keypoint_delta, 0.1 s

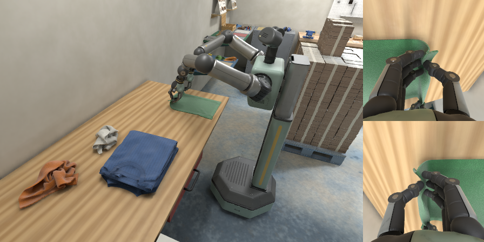R 41 705 1530, -26 96 12, 89 29 -36, 3, tips 0 -7 143, 23 6 145, 0 13 147, -23 6 145. L -34 707 1346, -26 96 12, -89 -29 37, 2, tips 0 8 143, 23 -8 144, 0 -12 146, -23 -5 144. Base. Camera 1635, 2 55 83, 100 -3 0

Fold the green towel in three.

R522500493487493503478493507t500508497i500499499m500491497r500498499 L521500492489493505480493509t500494497i500502499m500506498r500500500 B500500500
